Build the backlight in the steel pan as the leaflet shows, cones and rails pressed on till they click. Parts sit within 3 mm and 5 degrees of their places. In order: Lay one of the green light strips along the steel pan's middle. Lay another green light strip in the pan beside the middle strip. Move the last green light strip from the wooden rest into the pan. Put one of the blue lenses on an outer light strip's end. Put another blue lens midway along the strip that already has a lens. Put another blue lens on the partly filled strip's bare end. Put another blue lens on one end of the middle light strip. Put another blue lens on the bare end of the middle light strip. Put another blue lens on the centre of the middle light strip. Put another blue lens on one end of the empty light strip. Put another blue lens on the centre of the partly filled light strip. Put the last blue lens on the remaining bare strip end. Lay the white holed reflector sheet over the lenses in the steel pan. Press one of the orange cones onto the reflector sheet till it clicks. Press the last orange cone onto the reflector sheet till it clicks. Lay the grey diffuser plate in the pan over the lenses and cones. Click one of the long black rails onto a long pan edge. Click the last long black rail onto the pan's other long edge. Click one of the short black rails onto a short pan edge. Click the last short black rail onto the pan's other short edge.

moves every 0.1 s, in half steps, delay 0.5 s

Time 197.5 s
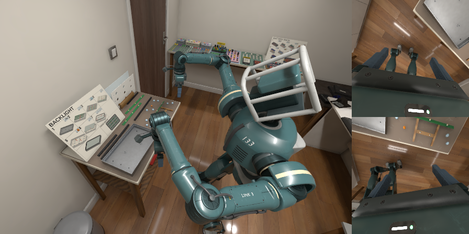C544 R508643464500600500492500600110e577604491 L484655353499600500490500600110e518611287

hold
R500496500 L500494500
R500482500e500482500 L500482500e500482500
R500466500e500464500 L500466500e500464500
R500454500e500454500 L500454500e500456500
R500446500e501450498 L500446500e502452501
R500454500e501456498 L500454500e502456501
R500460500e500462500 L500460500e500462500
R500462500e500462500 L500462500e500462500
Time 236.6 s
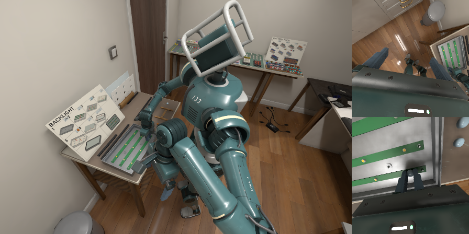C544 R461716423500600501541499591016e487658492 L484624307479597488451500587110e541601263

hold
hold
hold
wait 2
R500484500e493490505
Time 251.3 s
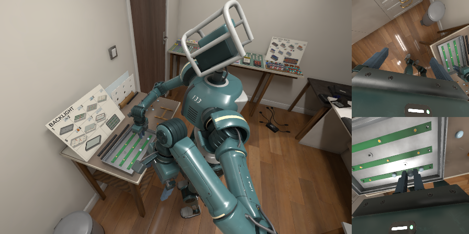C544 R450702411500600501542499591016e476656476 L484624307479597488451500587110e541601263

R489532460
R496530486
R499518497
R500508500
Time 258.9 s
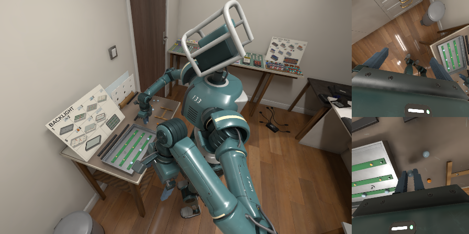C544 R453702451500600500541500591016e496643513 L484624307479597488451500587110e541601263

R494530469
R498526490
R501516498
R500508500
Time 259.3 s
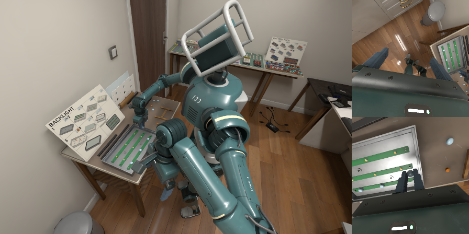C544 R448703431501600500541500591016e484650498 L484625307479597488451500587110e541601263

R500504500
R500502500
hold
hold
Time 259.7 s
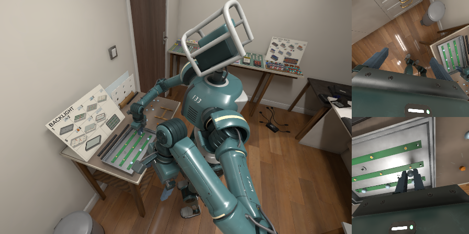C544 R448707428501600500541500591016e484653494 L484624307479597488451500587110e541601263

R500514500
R500528500
R500532500
R499528502
R500522500
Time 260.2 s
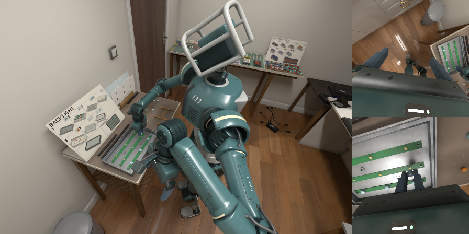C544 R448708428501600500541500591016e484653493 L484624307479597488451500587110e541601263

R500514500
hold
R500502500
hold
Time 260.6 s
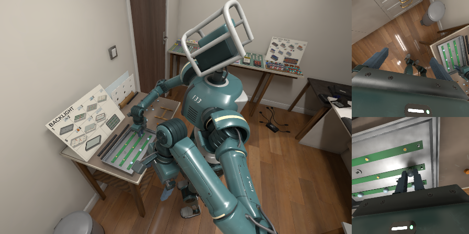C544 R448713429501600500542500591016e485655493 L484624307479597488451500587110e541601263

hold
R500502500501500498514
hold
R500500500
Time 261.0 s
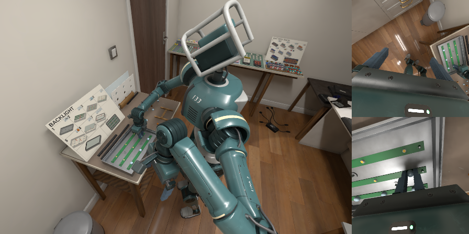C544 R448716429500600500541500591016e485656493 L484624307479597488451500587110e541601263

hold
R500484500
R500458500
R501440519
R507436551e507462551
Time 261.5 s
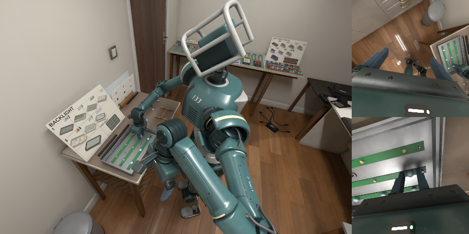C544 R448716429501600500541499591030e485656492 L484624307479597488451500587110e541601263

R515452583e528454576
R519478605e549450587
R520496615500500500500
R521500622
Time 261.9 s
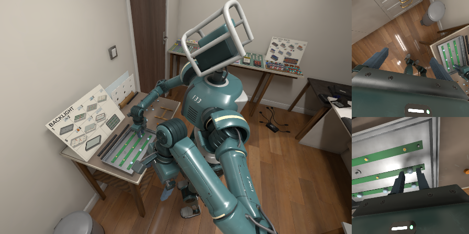C544 R448708430501600500541499591030e484653494 L484625307479597488451500587110e541601263

R521500622
R522502620
R521500618
R520500619
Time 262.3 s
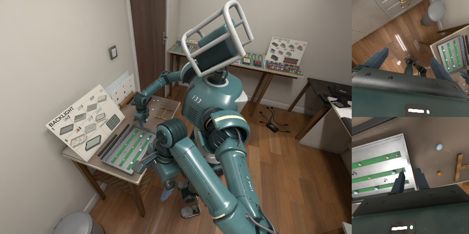C544 R452702451501600500542500591030e494642512 L484624307479597488451500587110e541601263

R520506615
R519516605
R514528580
R507538542
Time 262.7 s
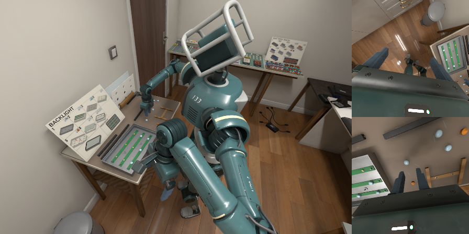C544 R458701477500600500541500591030e510625526 L484624307479597488451500587110e541601263

R503538515
R501524503
R500512500
R500506500
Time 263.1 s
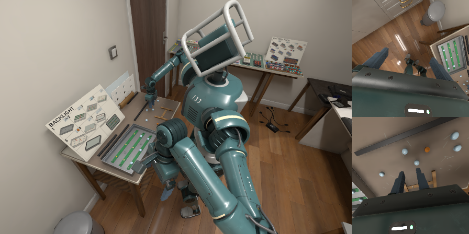C544 R462706500500600500542500591030e518612530 L484624307479597488451500587110e541601263

hold
hold
R501500498
hold
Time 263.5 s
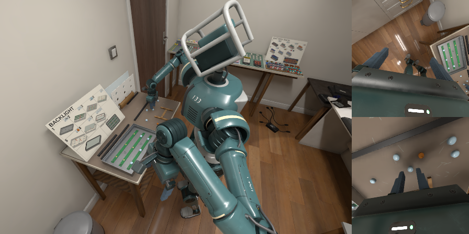C544 R462710501500600500542500591030e517614530 L484624307479597488451500587110e541601263

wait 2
R500510500
R500522500
R500526500
R500522500
R500516500501500503500
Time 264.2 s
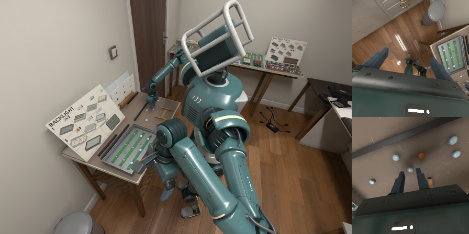C544 R462711501500600500542500591030e517615530 L484624307479597488451500587110e541601263

R500512500
hold
hold
hold
